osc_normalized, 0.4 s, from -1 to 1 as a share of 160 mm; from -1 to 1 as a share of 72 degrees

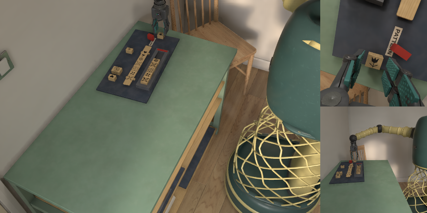R 808 -265 63, -1 1 -100, 100 0 -1, 47. Camera 230 1181 1272, 25 -59 -77, -94 -35 -3

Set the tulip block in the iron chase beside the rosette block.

[0.003, 0.005, -0.100, -0.001, -0.003, 0.000, 0.16]
